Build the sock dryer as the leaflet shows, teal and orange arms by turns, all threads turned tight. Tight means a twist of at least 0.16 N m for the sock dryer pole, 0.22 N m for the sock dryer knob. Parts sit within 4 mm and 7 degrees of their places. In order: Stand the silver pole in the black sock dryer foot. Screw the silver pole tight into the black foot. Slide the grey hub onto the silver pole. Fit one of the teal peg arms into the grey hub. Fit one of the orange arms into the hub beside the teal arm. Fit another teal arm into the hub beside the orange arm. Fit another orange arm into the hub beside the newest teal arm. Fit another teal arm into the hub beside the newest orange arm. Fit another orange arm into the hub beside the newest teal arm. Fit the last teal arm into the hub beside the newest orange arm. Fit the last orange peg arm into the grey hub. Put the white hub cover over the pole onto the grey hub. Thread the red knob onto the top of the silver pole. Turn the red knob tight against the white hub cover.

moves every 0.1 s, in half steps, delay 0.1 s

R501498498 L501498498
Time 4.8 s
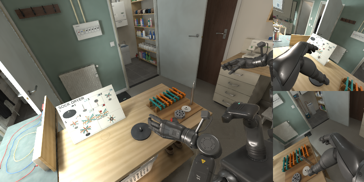C535 R635610438417555511519508598096t515488623i521606624m504606625r487607622l472604602e709651407 L515617354483541590595531504096t515512623i521394624m504394625r487393622l472396602e510645254

R502494496 L502494496
R502486494e499492497 L502488494e502488494
R503476493502500501500e502482494 L503478493502500501500e505476489
R504468491e505472489 L504470491e506464485
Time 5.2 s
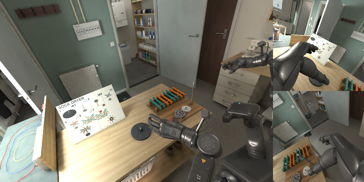C535 R635609438417555511519508598096t515488623i521606624m504606625r487607622l472604602e708650407 L515616353484541590595531504096t515512623i521394624m504394625r487393622l472396602e510644254

R503462493e505466487 L503464493e509454484
R502458494e506458485 L502458496e511442483
R502450496e504452484 L502450496502500501500e512434481
R502444496502500501500e503446482 L502444496e513428479
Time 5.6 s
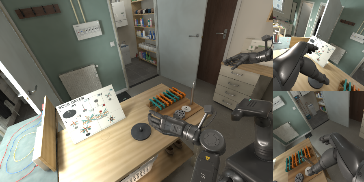C535 R636601436417555512519508598096t515488623i521606624m504606625r487607622l472604602e709643404 L516608352483540590595531504096t515512623i521394624m504394625r487393622l472396602e512635250

R501440498e503442482 L502442496e514426482
R501444498e503444482 L501444498e513428484
R502452501e505448483 L501452498e511432485
R500454500e505450483 L501452498e511434485
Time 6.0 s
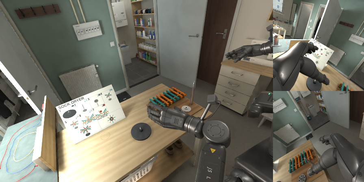C535 R636589436417554512519507598096t515488623i521606624m504606625r487607622l472604602e710631400 L516596352483539590595531504096t515512623i521394624m504394625r487393622l472396602e515621246

R501452498e505450483 L501452498e510436487
R501450498e503448484 L500450500e509436489
R501456498e504452484 L500456500e509438489
R500456500e504452486 L500454500e509438489
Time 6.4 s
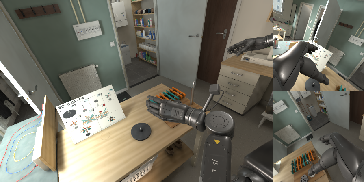C535 R636580436417554512519507598096t515488623i521606624m504606625r487607622l472604602e711621397 L516587352483539590595531504096t515512623i521394624m504394625r487393622l472396602e517608243

R500456500e504452486 L501456498e507440490
R500454500e502450486 L501454498e508438492
R500452500e502450486 L500454500e508438492
R499454502e502450486 L499452502e508438492
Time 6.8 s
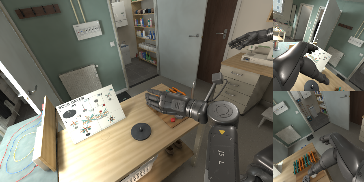C535 R636571436417554512519507598096t515488623i521606624m504606625r487607622l472604602e711612394 L516578352483539590595531504096t515512623i521394624m504394625r487393622l472396602e519595241

R501454503e501450487 L499452502e507438494
R501454503e501450487 L499454502e507440494
R499452502e500450489 L499452502e506440496
R499454502e500450489 L500454500498500499500e506442496
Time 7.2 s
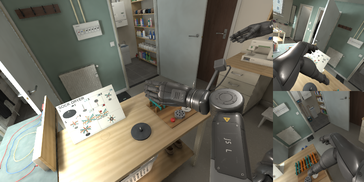C535 R636561436417554512519507598096t515488623i521606624m504606625r487607622l472604602e712601391 L516569352483539590595531504096t515512623i521394624m504394625r487393622l472396602e520583240

R499454502498500499500e498450490 L500452500e506442496
R499454502e498450490 L501454503e505444498
R499458502e499454491 L500456504e503448499
R498462504e501458492 L499460502e503452499
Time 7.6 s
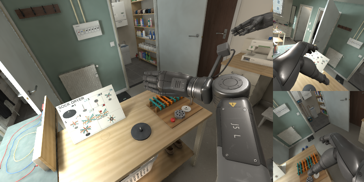C535 R636552436417555511518508598096t515488623i521606624m504606625r487607622l472604602e711591389 L516560352483540590595531504096t515512623i521394624m504394625r487393622l472396602e521571239

R499460502e500458494 L499458502e503452497
R499458502e500458494 L499458502e503452499
R501458503e500456494 L499458502e503450499
R500458504e500456496 L499458502e500450500
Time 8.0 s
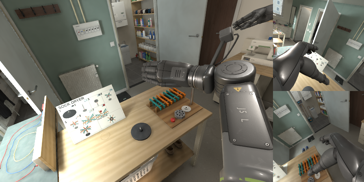C535 R636544437417555511519508598096t515488623i521606624m504606625r487607622l472604602e711583388 L516551353483540590595531504096t515512623i521394624m504394625r487393622l472396602e522561239

R499454502e498452495 L498454504e500448500
R499454502e498452495 L498452504e500450500
R499456502e499454497 L499456502e500452500
R498458504e499456497 L499458502498500499500e499454502
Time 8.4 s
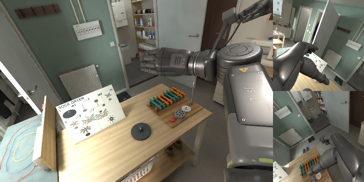C535 R636535437417555512519508598096t515488623i521606624m504606625r487607622l472604602e711573387 L515542353483540590595531504096t515512623i521394624m504394625r487393622l472396602e522551239

R499458502e499456497 L499458502e497456501
R499464502498500499500e501460498 L499464502e497458503
R500472500e504468500 L500472500e495464502
R500480500e504478500 L500480500e495476502
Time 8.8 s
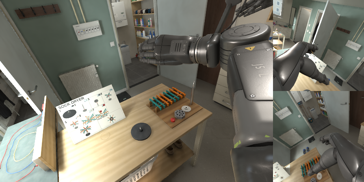C535 R635528438417555511519508598096t515488623i521606624m504606625r487607622l472604602e711565386 L515535353484541590595531503096t515512623i521394624m504394625r487393622l472396602e522542239

R499488502 L499486502e497488503
hold
L500496500
hold
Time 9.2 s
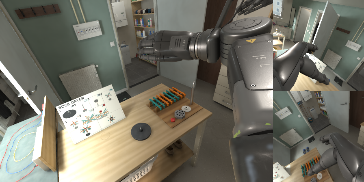C535 R635526438417555511519508598096t515488623i521606624m504606625r487607622l472604602e712562386 L515533354484541590595531503096t515512623i521394624m504394625r487393622l472396602e521539240

hold
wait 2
B502502505
B506507517
B512513532
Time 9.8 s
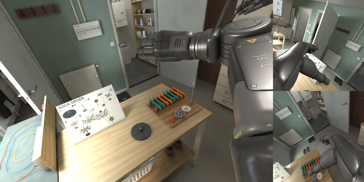C535 R635526438417555511518508598096t515488623i521606624m504606625r487607622l472604602e711562387 L515533353483541590595531504096t515512623i521394624m504394625r487393622l472396602e521539239

B517518544
B521524555
R488500503 B523528564
B525530569
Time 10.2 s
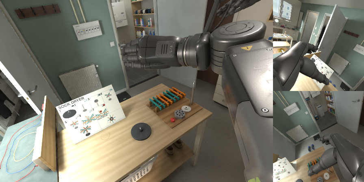C535 R607526441416555500506508599096t515488623i521606624m504606625r487607622l472604602e688562399 L499532341472541587594531516096t515512623i521394624m504394625r487393622l472396602e518539229

B526531574
B526531574
B524530570
B523528566
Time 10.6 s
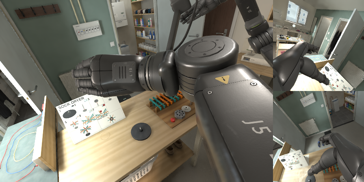C535 R558526437419555482484509598096t515488623i521606624m504606625r487607622l472604602e648562414 L474533317454541579588531536096t515512623i521394624m504394625r487393622l472396602e518539211

B520524557
B518520548
B513515535
B508509522
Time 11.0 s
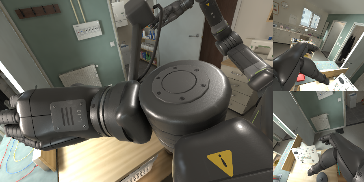C535 R519526425423555468467508594096t515488623i521606624m504606625r487607622l472604602e612562419 L457533292441541569581530551096t515512623i521394624m504394625r487393622l472396602e521539196

hold
hold
hold
hold
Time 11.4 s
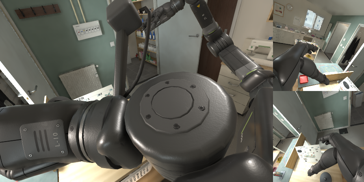C535 R512526422424555465463508593096t515488623i521606624m504606625r487607622l472604602e605562419 L455533286438541567579531554096t515512623i521394624m504394625r487393622l472396602e522538193

hold
hold
hold
hold
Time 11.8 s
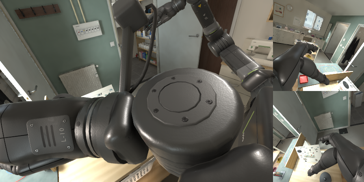C535 R512526422424555465463508593096t515488623i521606624m504606625r487607622l472604602e604562419 L456533287438541567578531554096t515512623i521394624m504394625r487393622l472396602e522539193

hold
hold
Lt507496501i500497499m500499500
Lt537474501i501491496m500491499r500496499
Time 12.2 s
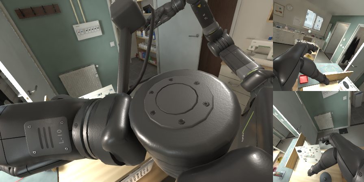C535 R512526422424555465463508593096t515488623i521606624m504606625r487607622l472604602e604562419 L456533287438541567578531554096t515512623i521394624m504394625r487393622l472396602e521539193

Lt558443487i503475486m500478495r499487495l497496497
Lt551418467i505469479m500461482r497472485l494491493
Lt512411453i505470475m500464479r495469480l490484486
Lt487436462m500480487l491484485
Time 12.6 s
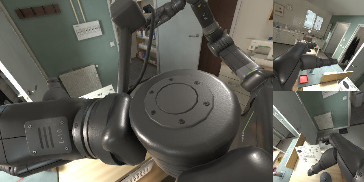C535 R512526422424555465463508593096t515488623i521606624m504606625r487607622l472604602e604562419 L456533287438541567579531554075t573462613i524373613m504371620r486379616l470394601e521539193

Lt480466479i501496496m501493493r498491492l494492492
Lt489490494i499502502m500501500l497497497
Lt495506506i493525519m500525515r500510508l499501500
Lt492521512i490559528m499572516r503552520l502523512
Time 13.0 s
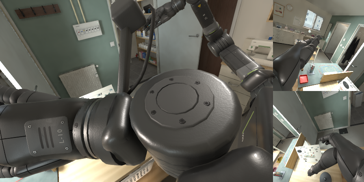C535 R512526422424555465463508593096t515488623i521606624m504606625r487607622l472604602e604562419 L456533287438541567578531554029t560399576i526360601m504351605r483358601l462382592e521539193

Lt482535512i492580521m501599482r506591498l510563506
Lt471544501i497566507m502578455r507587459l515575477
Lt472536493i500536498m502536454r504550450l512553456
Lt481523494r502513467
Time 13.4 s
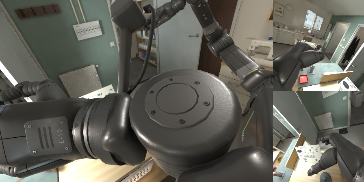C535 R512526422424555465463508593096t515488623i521606624m504606625r487607622l472604602e604562419 L456533287438541567579531554000t542430588i516436628m505450597r488447603l470443598e521539193

Li500503499l503502484
Lt497503498i501506498r500500494l501500495
Lt498502499r500500496
Ri501500500r500489501l500498501 Lt498502498
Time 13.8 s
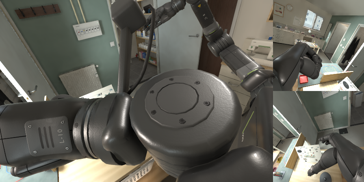C535 R512526422424555465463508593096t515488623i521606624m504606625r487607622l472604602e604562419 L456533287438541567578531554000t523453582i517449625m506457575r490460569l477462561e521539193

Ri502500500m501500500r500458494l502476507
Rm502500500r502436467l506446496
Ri502500500m502500500r503448447l507438468
Rr502477454l504461454
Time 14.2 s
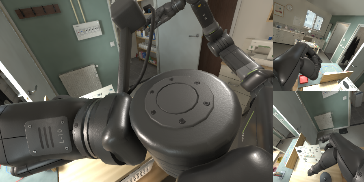C535 R512526422424555465463508593096t515488623i523605624m505606625r488564615l474579609e604562419 L456533287438541567578531554000t522455580i517452624m506457575r490460566l478462560e521539193

Rr501497475l502488462
Rr500500493
Rr500500498
Rr500500498l500500498 L498498499
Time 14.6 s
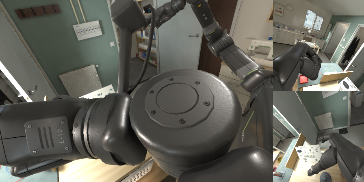C535 R512526422424555465463508593096t515488623i524605624m506606625r490540568l479539562e604562419 L456533287438541567578531554000t522455580i517452624m506457575r490460566l478462560e521539193

L492498492499500502500
L484500482496498505500
L474502469492498509500
L463504458488498512500e493536475
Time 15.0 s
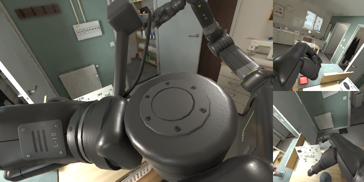C535 R512526422424555465463508593096t515488623i524605624m506606625r490540566l478539560e604562419 L454533285437541566578532554000t522455580i517452624m506457575r490460566l478462560e521540192

L454510450487496516500e490546472
L446516447481496518500e486556472
L442526447476496520500e477570473
L440536453471496522500
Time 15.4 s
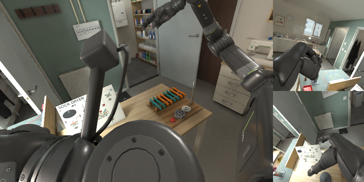C535 R512526422424555465463508593096t515488623i524605624m506606625r490540566l478539560e604562419 L445535276432540561573545551000t522455580i517452624m506457575r490460566l478462560e519550187

L441546464467498523500
L443556480464500524500e460588492
L448562500459502526500e452596499
L455570524456504527500e449592509
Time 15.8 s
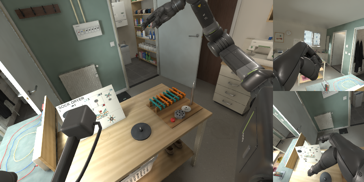C535 R512526422424555465463508593096t515488623i524605624m506606625r490540566l478539560e604562419 L433544267425542551564566539000t522455580i517452624m506457575r490460566l478462560e513566183

L465574548459508524500e443588522
L476578572467514521500e443582532
L490584596475520518500e442580540
L501594616485526509500e441574551
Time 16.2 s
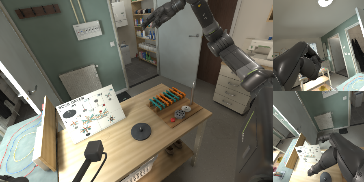C535 R512526422424555465463508593096t515488623i524605624m506606625r490540566l478539560e604562419 L425559275421542544553584515000t522455580i517452624m506457575r490460566l478462560e501584187

L516600631496532498500e444566561
L530598634503534493500e449560563
L542590626504534491500e458552558
L549576614503532493500e466542551
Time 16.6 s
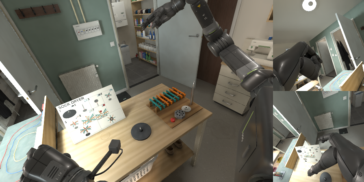C535 R512526422424555465464508593096t515488623i524605624m506606625r490540566l478539560e604561419 L427579301430544557553585499000t522455580i517452624m506457575r490460566l478462560e490598198

L549560595500528494500e473534549
L545546573500524496500e481524540
L535530552502516496500e486516527
L522516529501510498500
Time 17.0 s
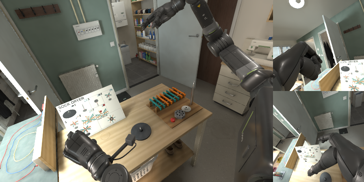C535 R512526422424555465463508593096t515488623i524605624m506606625r490540566l478539560e604562419 L437593322445546570555583489000t522455580i517452624m506457575r490460566l478462560e484605208

hold
L504500500
hold
hold
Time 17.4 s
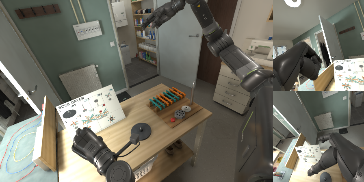C535 R512526422424555465463508593096t515488623i524605624m506606625r490540566l478539560e604562419 L439595326448546572556582487000t522455580i517452624m506457575r490460566l478462560e483607210

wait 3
L503496497
hold
hold
L503496499
hold
hold
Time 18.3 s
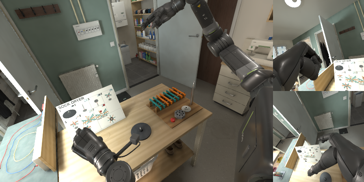C535 R512526422424555465463508593096t515488623i524605624m506606625r490540566l478539560e604562419 L440595326448546572556582487000t522455580i517452624m506457575r490460566l478462560e483606210

L502500501
L502504505
L501514513495500502500
L501526524491498505500
L500538535489498506500e491536537
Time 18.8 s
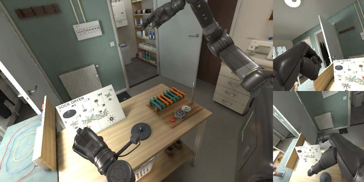C535 R512526422424555465463508593096t515488623i524605624m506606625r490540566l478539560e604562419 L439596327448547572555582486000t522455580i517452624m506457575r490460566l478462560e483607211

L502552546484498506500e492554549
L505562556482496507500e493562562
L510572563479496509500e498568571
L519582569475496509500e506574578
